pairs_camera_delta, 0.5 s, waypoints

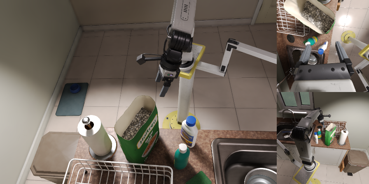R 80 -21 764, -23 71 66, -12 -70 71, 68. Camera 1907, -11 -59 -80

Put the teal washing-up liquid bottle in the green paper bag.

position x=+80 y=+188 z=+23 rotation rx=+4.2 ry=-10.3 rz=-4.7 grip=-10
